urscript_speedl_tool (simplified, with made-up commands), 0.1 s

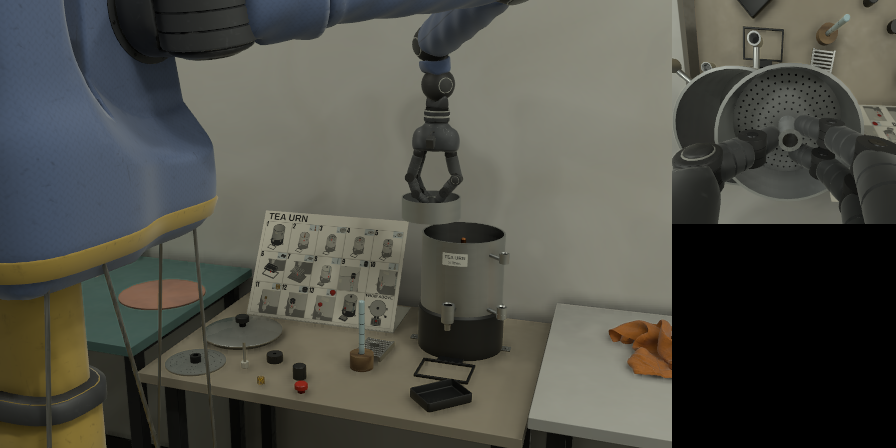R 229 398 1754, -2 100 -1, -94 -1 35, 9, tips 0 -14 176, 15 19 177, -15 16 177. Base. Camera 779, 0 26 97, 100 1 0

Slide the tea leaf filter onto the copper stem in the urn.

speedl(in_tool([-0.090, -0.181, 0.017, 0.00, 0.00, 0.00]), a=5)
rq_move(255)
set_thumb([0.000, 0.000, 0.000])
set_index([0.000, 0.000, 0.000])
set_middle([0.000, 0.000, 0.000])
set_base([0.000, 0.000, 0.00])
